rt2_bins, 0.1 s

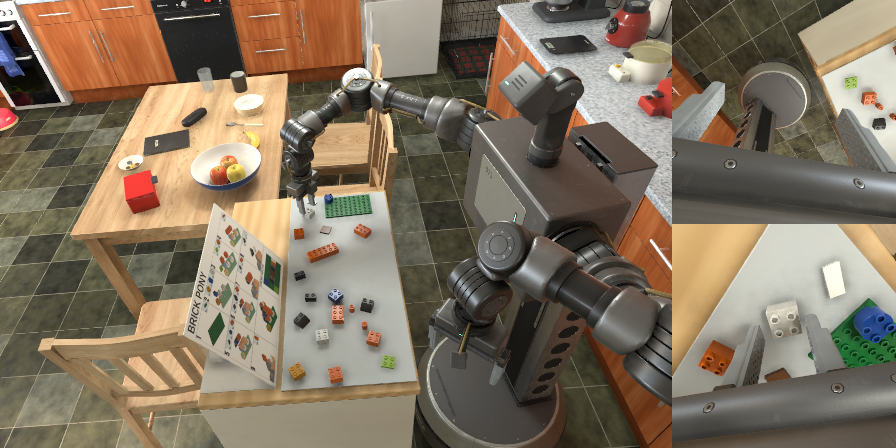R 560 -438 52, 0 0 -100, -72 -69 0, 41. L 350 339 302, 0 0 -100, 64 -77 0, 110. Base. Camera 600 730 1078, -8 -72 -69, -98 19 -8

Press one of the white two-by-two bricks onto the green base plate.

0 128 128 124 128 128 128 159 128 128 128 128 128 128 0 128 128 128
